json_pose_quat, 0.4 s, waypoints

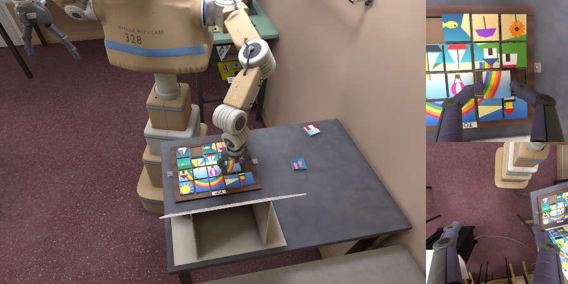R 352 -210 434, 0 0 -100, 0 100 0, 126, tips 0 -74 146, 0 74 147. L 403 355 42, -25 -2 -97, -30 95 6, 45, tips 0 31 146, 0 -31 146. Base. Camera 1008 372 860, -65 -10 -75, -14 99 -1
{"right": {"position": [0.352, -0.210, 0.434], "rotation": [0.001, 0.000, -1.000, 0.000], "gripper": 0.126, "thumb": [0.000, -0.074, 0.146], "index": [0.000, 0.074, 0.147]}, "left": {"position": [0.403, 0.355, 0.042], "rotation": [0.126, 0.156, -0.980, -0.012], "gripper": 0.045, "thumb": [0.000, 0.031, 0.146], "index": [0.000, -0.031, 0.146]}, "base": [0.000, 0.000, 0.000]}

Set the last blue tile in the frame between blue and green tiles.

{"right": {"rotation": [0.000, 0.000, -1.000, 0.000]}, "left": {"position": [0.405, 0.356, 0.029], "gripper": 0.031, "thumb": [0.000, 0.019, 0.143], "index": [0.000, -0.015, 0.142]}}
